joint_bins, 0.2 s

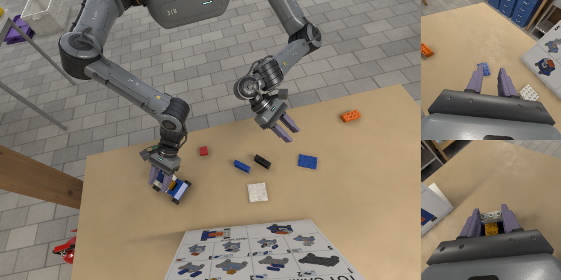R joints 95 15 -125 81 -75 -36 24, 639 -248 96, 56 -51 -65, -67 -74 0, 47. L joints 39 28 -48 105 -31 -106 -72, 590 223 157, 62 54 -57, 66 -75 0, 34. Torso joints 336. Camera 899 2 785, -49 -5 -87, 17 97 -15

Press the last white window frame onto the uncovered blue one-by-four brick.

126 129 128 128 130 128 127 100 128 128 128 128 128 128 128 91 128
